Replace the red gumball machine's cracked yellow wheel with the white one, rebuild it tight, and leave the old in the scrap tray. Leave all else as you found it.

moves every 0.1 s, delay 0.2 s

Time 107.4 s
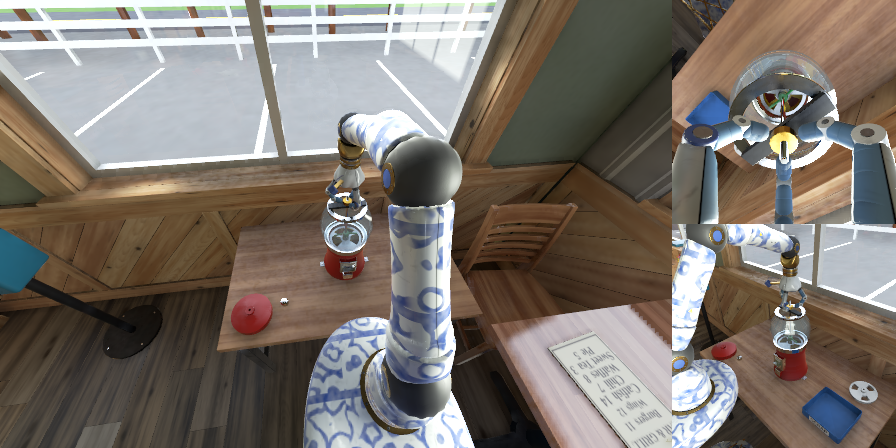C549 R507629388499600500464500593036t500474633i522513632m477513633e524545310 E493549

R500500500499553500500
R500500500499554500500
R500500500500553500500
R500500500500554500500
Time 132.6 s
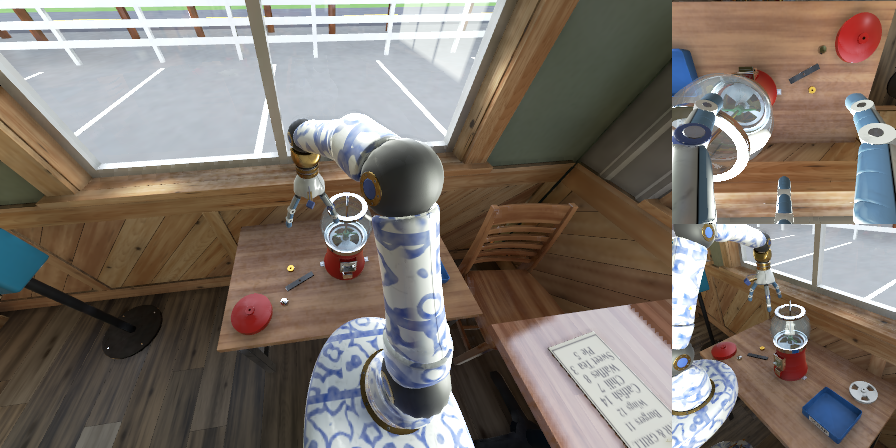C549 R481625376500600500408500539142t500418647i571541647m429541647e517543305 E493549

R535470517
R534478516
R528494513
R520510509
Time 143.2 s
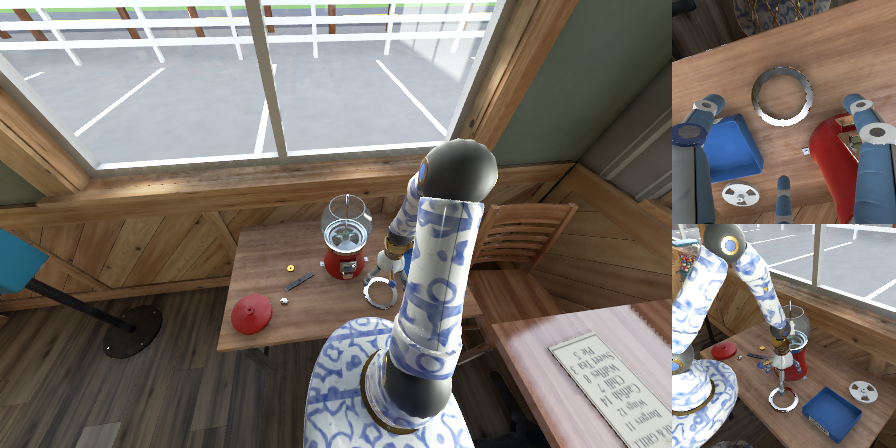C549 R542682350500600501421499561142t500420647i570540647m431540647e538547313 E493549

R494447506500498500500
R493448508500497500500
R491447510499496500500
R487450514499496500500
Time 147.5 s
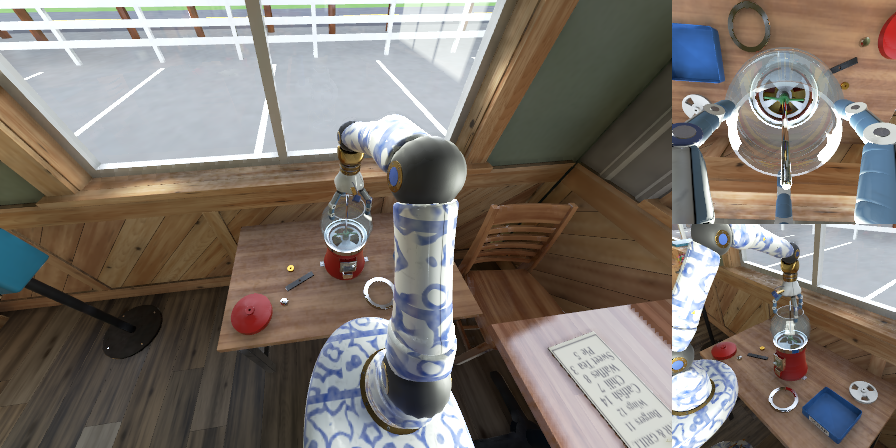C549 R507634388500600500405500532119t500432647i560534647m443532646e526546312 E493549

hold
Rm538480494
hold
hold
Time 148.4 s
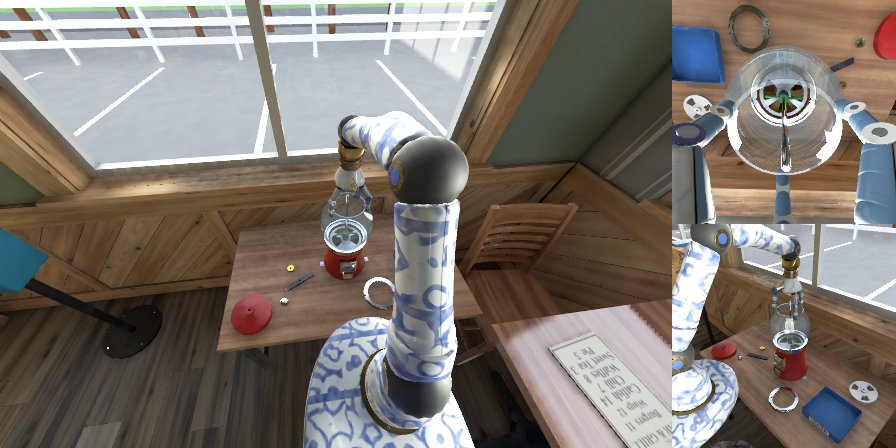C549 R507630388499600500406500533115t500433648i559533647m445530647e526546312 E493549

R500448499
R500446497
R498444495
R497446493500499500500
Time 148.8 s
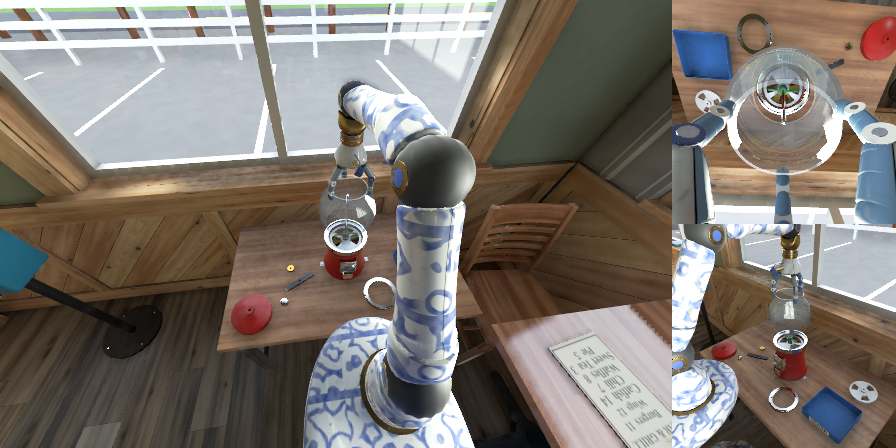C549 R507609387499600500405500532115t500433648i559533647m445530647e526544309 E493549

R495447491500498500500i459477496m539482494
R493450485499497500500
R490456479499496500500
R487469473500495500500
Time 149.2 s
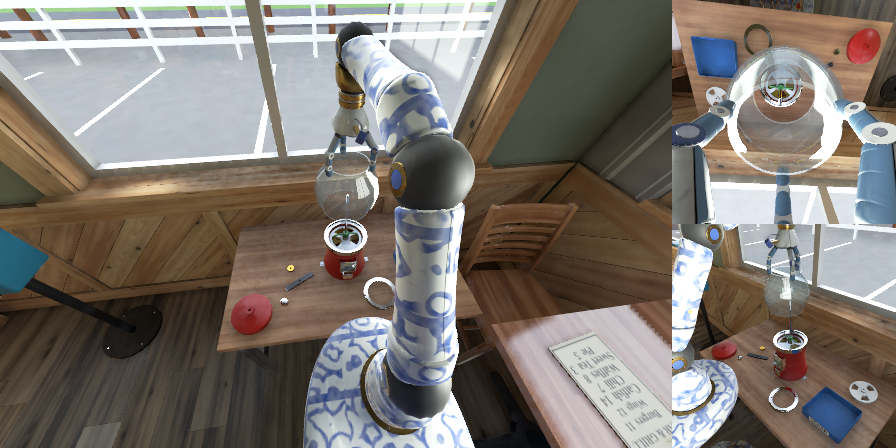C549 R505585384499600500405499531115t500433648i559533647m446530647e525543307 E493549

R485484468500494500500
R483500463500493500500
R481513460500492500500m540483494
R480525460499492500500
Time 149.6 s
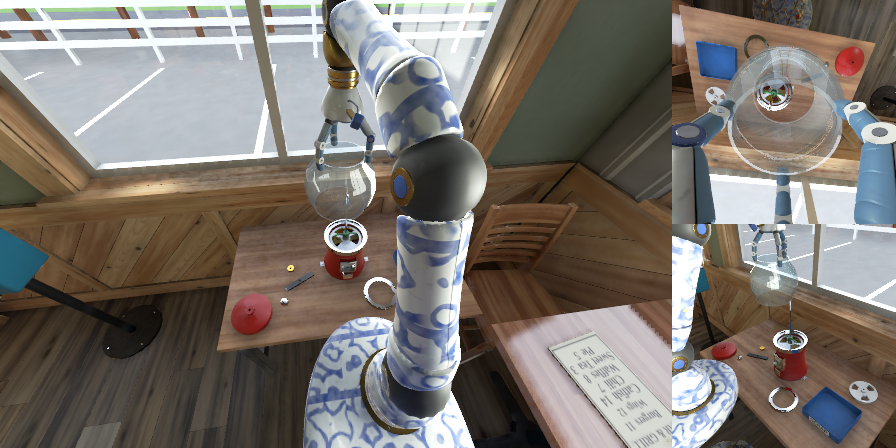C549 R500575371499600500403500523115t500433648i559533647m446530647e524540301 E493549

R482534463499492500500
R485540468499492500500
R487542471500493500500
R488544474500494500500
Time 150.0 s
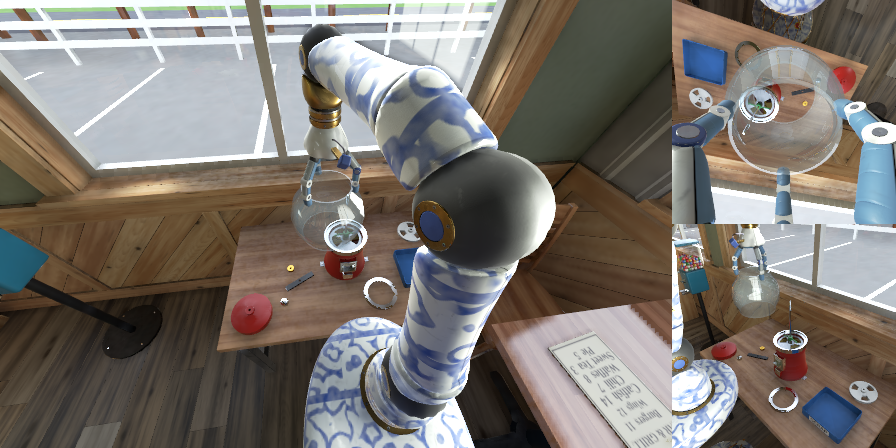C549 R491588355500600500401500511115t500433648i559533647m446530647e525534283 E493549

R489546477499494501500
R491548480499494501500
R492549483500495500500
R493550485500496500500
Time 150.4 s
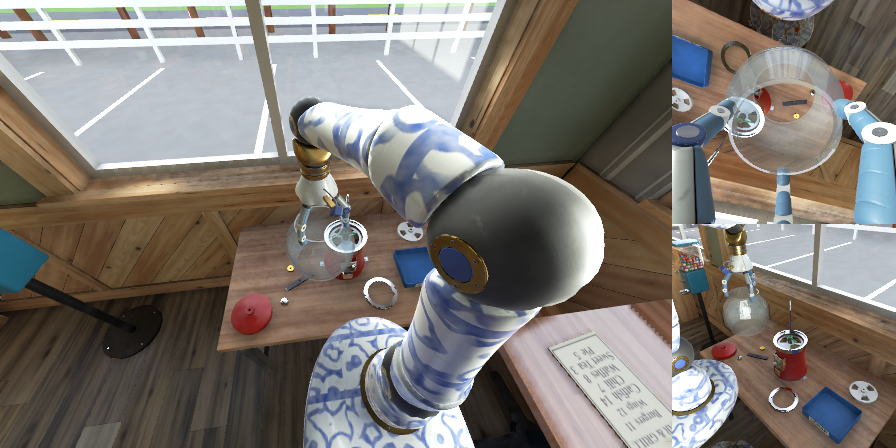C549 R486609344499600499400499501115t500433648i559533647m446530647e526533275 E493549

R495550488500497500500
R496551490500498500500
R496551491500498500500
R497551493500498501500
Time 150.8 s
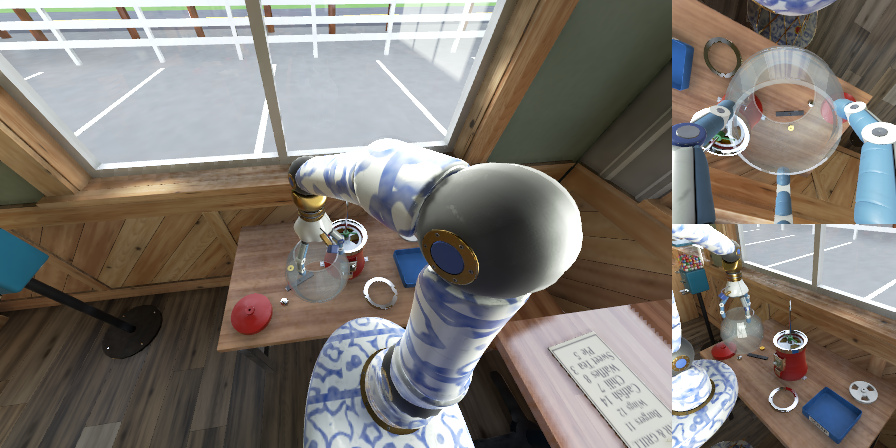C549 R483632338500600500400500495115t500433648i559533647m446530647e524533277 E493549

R498552495
R499552496500499500500
R499550497
R499545498i458478496m540483494
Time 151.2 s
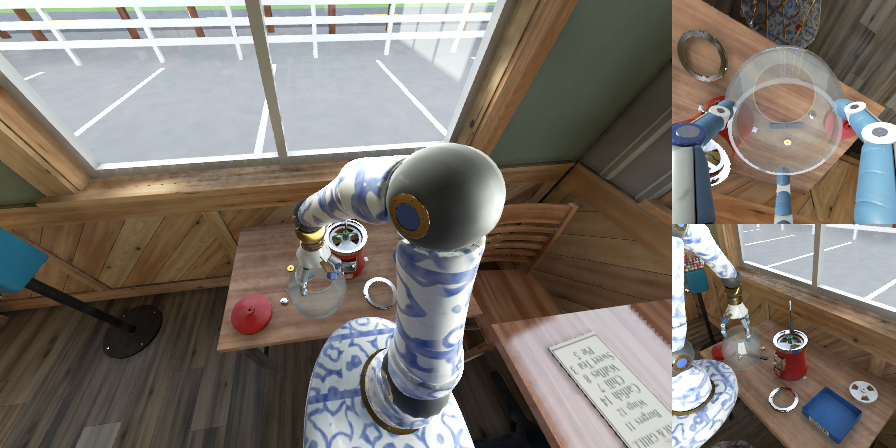C549 R482656336499600499400499492115t500433648i559533647m446530647e520536289 E493549

R500537499
R500526500
R500517500
R500507500
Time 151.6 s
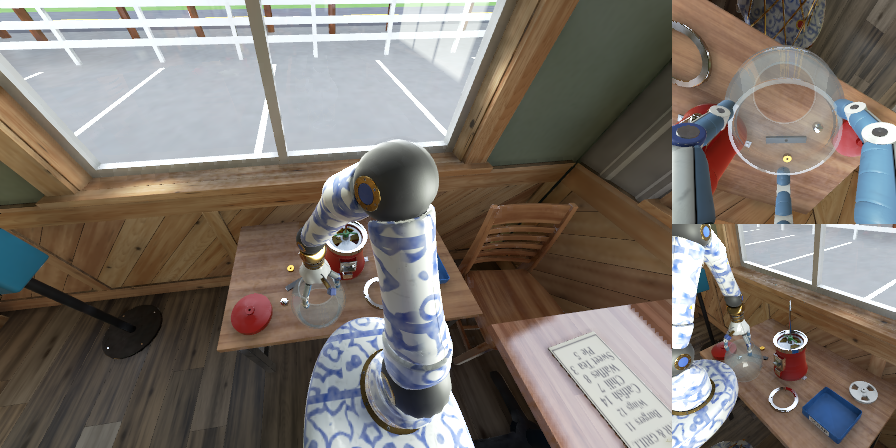C549 R481675335500600499400500492115t500434648i559533647m446530647e514543303 E493549

hold
hold
hold
hold
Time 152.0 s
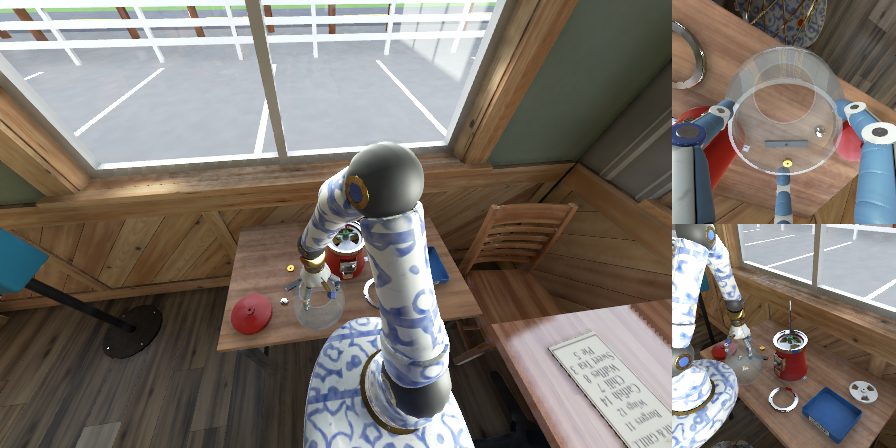C549 R481678335500600499400499492115t500434648i559533647m446530647e511545307 E493549

R500500500
R500501500
R500502500
R500503500
R500503499
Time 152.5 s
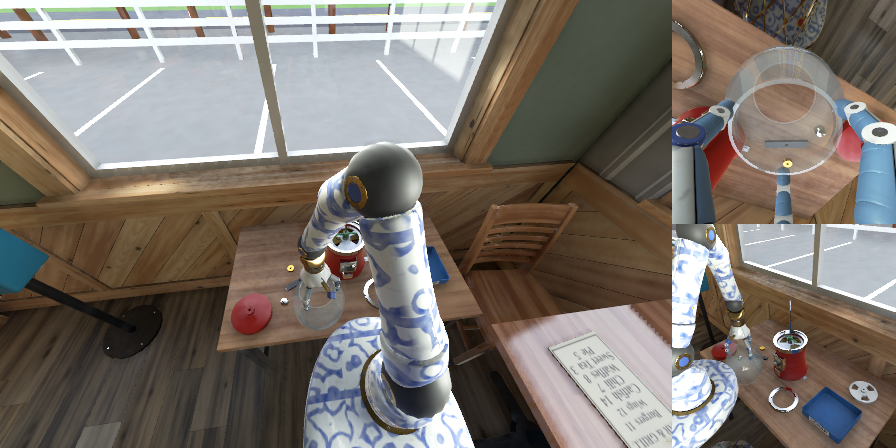C549 R481679335500600500400499492115t500434648i559533647m446530647e511546307 E493549

R500503499t499525500i457479496m540484494
R500503500
R500503500
R500499500
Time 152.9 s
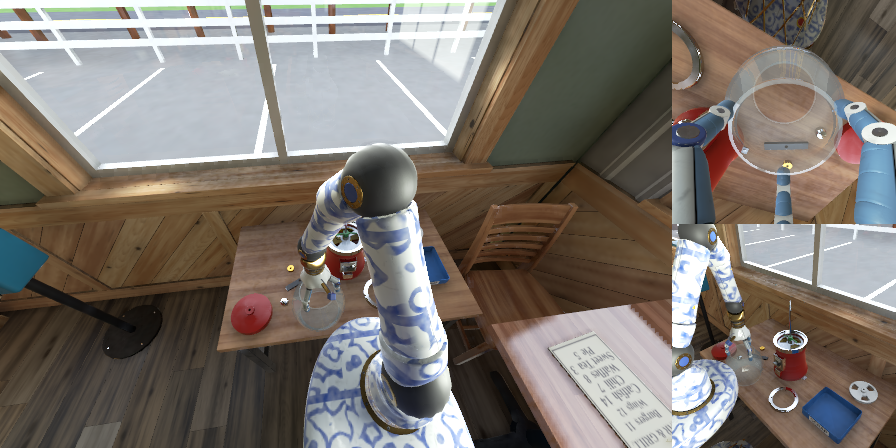C549 R481681335500600500400500492115t500434648i559534647m446531647e510547308 E493549

hold
hold
hold
hold
hold
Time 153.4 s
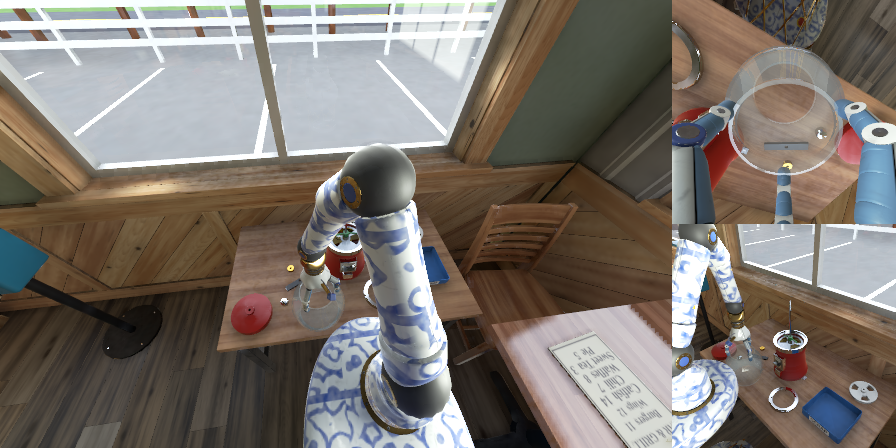C549 R481681335500600500400500492115t500434648i559534647m446531647e510547309 E493549

R501498500t499521500i463481498m534484496
R501499500501500500500t500509501i484492502m515494501
R500499500t500499500i501500500m500501500
Rt500499500i501501500m499501500
Rt500499500i501501500m499501500
R500497500t500498500i501501500m499501500
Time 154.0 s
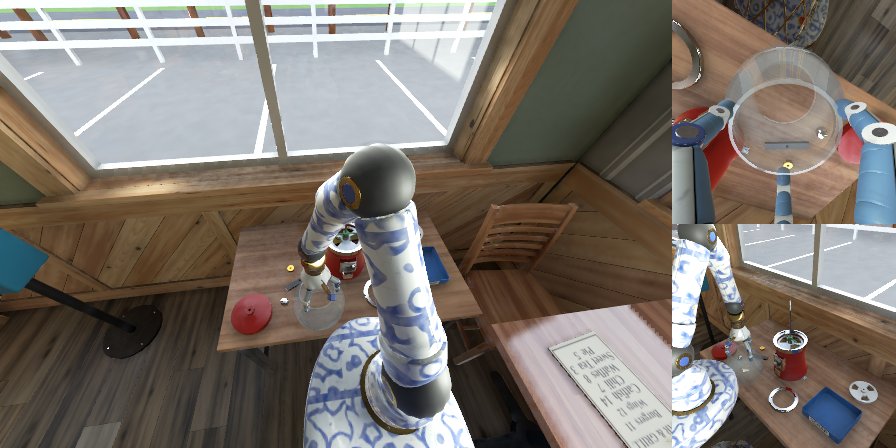C549 R481681335500600501400500492117t500433648i560534647m445531648e509547308 E493549

R500491500t500495500i503502500m496502500
R501485500t500490499i509505500m489506500
R501483499t500490499m488507500
R500485499i505503500m491505499
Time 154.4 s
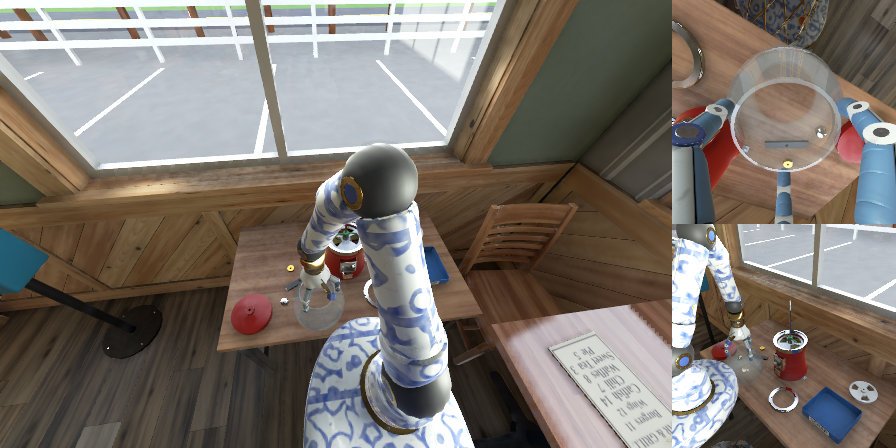C549 R481679335500600501400500492123t500430648i563536647m443533647e510546307 E493549

R500490500i499500500
hold
hold
hold
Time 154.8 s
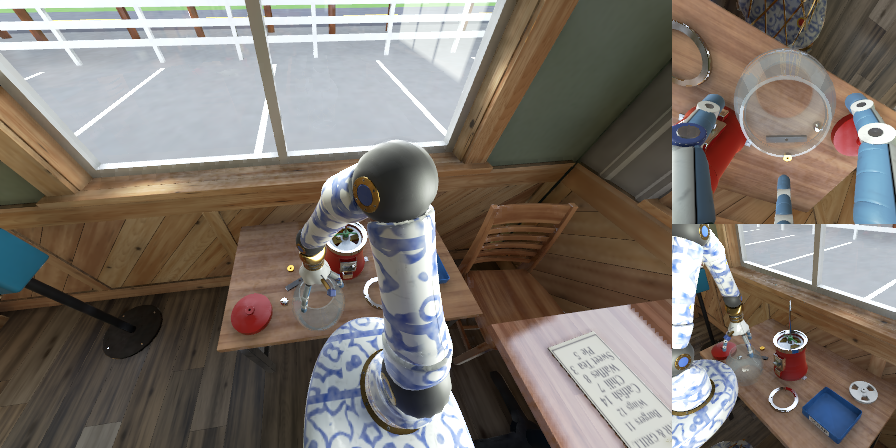C549 R481673335500600501400500492142t500420647i571541647m431540647e513543303 E493549

R500491501499502500500t500503500i498499500m502499500
R502481502499506500500t500509500i494496500m507496500
R505475506500511500500t500512500i490494500m510494500
R507473510500515500500t500510500i491495500m510494500
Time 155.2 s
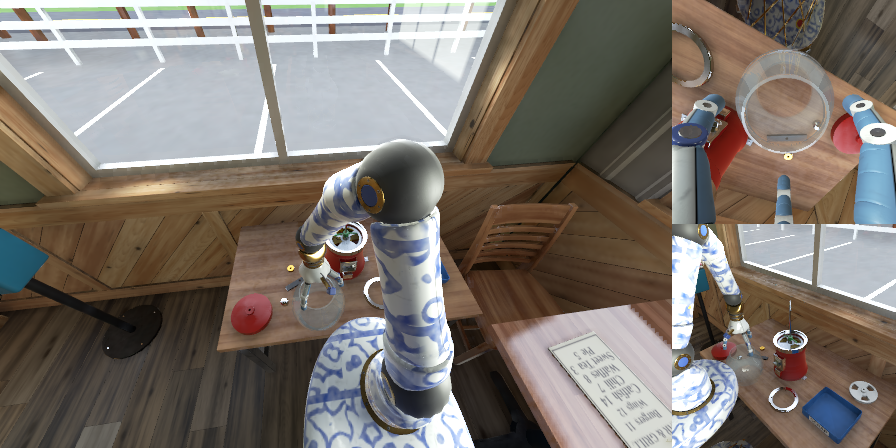C549 R481670335500600500400500494141t500422647i568539647m432539647e514542302 E493549

R510477513500517500500t500507500i491495500m510495500
R512484515500518500500t500505500i491495500m510495500
R513490516499518500500t500505500i491495500m510495500
R513493516499518500500t500506500i491495500m510494500
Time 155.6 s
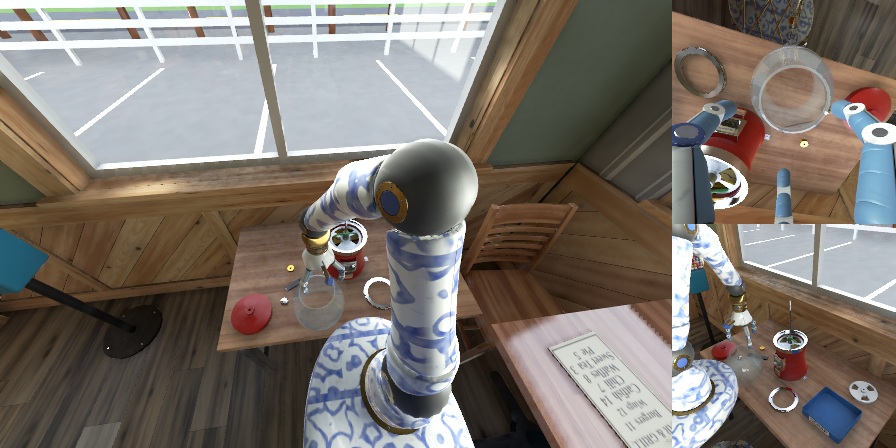C549 R485660340499600500401499517114t500434647i556533647m445532647e519538295 E493549

R513495517500518500500t500507500i491495500m510494500
R513496516500517499500t500508500i491494500m510494500
R513496516500518499500t500508500i490494499m510494496
R513496516500518500500t500508499i490494494m510494491
